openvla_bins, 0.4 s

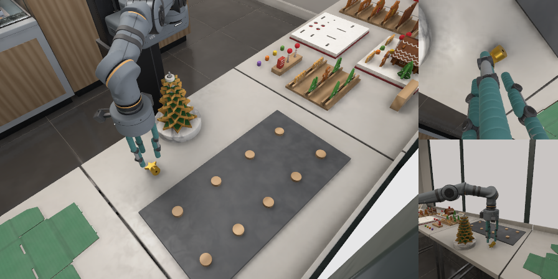R -182 45 835, 4 64 77, 62 59 -52, 44. Base. Camera 725, -3 -64 -77

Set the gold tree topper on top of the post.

129 144 147 128 128 128 87 128 128 128
